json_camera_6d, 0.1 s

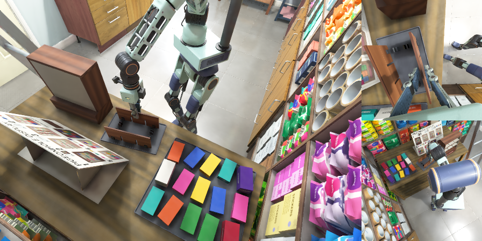R -209 -37 882, -7 58 81, 24 -78 58, 19. Base. Camera 1656, 7 -57 -82
{"arm": {"position": [-0.209, -0.037, 0.882], "rotation": [-0.968, -0.238, 0.084, 0.242, -0.781, 0.575], "gripper": 0.019}, "base": [0.000, 0.000, 0.000]}

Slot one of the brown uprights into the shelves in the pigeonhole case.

{"arm": {"position": [-0.209, -0.036, 0.884], "rotation": [-0.968, -0.238, 0.083, 0.241, -0.780, 0.577], "gripper": 0.019}, "base": [0.000, 0.000, 0.000]}
